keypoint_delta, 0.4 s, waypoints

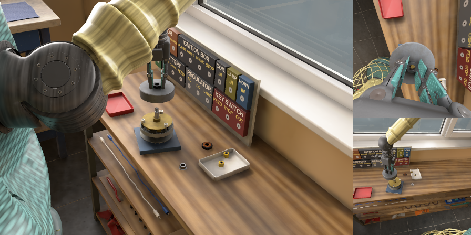R -47 680 1254, 0 100 -1, 100 0 5, 25. Base. Camera 898, 1 55 84, 100 -2 0

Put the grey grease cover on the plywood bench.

R501517574526499503476499500 B500500500
